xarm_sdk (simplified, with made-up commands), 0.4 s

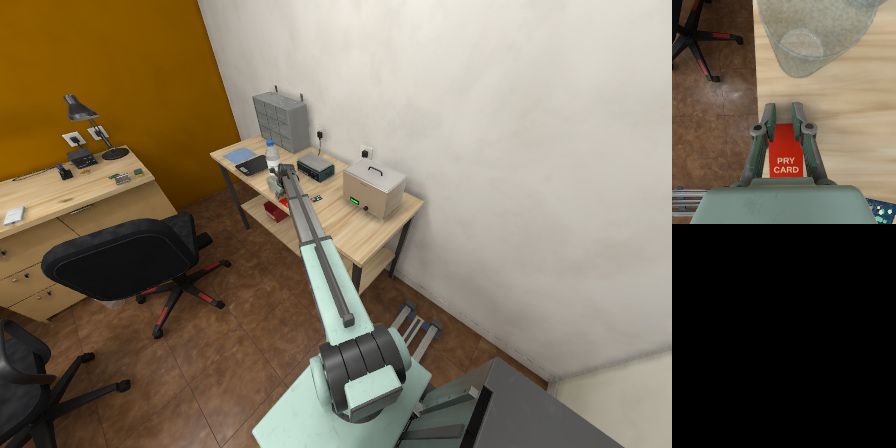R 911 -397 21, 47 0 -88, 1 -100 0, 21. Camera 10 111 806, 48 -51 -72, -73 -68 0
arm.set_servo_cartesian([910.8, -397.0, 21.2, 179.8, -28.0, 0.7])
arm.set_gripper_position(185)

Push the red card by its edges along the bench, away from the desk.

arm.set_servo_cartesian([910.8, -396.9, 19.1, 179.8, -28.0, 0.7])
